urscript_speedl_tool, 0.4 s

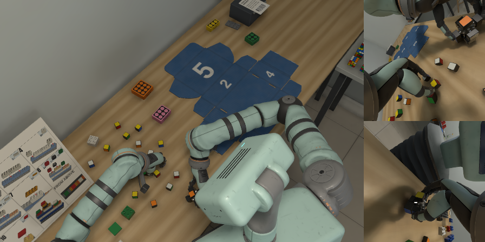R 34 1145 447, -36 92 -15, 39 0 -92, 50, tips 11 8 104, 20 70 105, 6 70 105. L -95 1138 534, -5 100 4, -72 0 -69, 18, tips 13 -18 105, 13 -60 105, 6 -36 62. Base. Camera 1185, -1 84 54, 100 1 0

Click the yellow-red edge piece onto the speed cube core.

speedl(in_tool([-0.037, 0.000, 0.014, -0.02, 0.87, 0.01]), a=5) # right
rq_move(147) # right
set_thumb([0.002, 0.001, 0.000]) # right
set_index([0.002, 0.000, 0.002]) # right
set_middle([-0.001, -0.001, 0.001]) # right
speedl(in_tool([0.003, 0.001, 0.071, 0.00, 0.00, 0.00]), a=5) # left
rq_move(221) # left
set_thumb([0.000, -0.012, 0.000]) # left
set_index([0.000, 0.010, 0.000]) # left
set_middle([0.000, 0.000, 0.000]) # left
set_base([0.000, 0.000, 0.000])
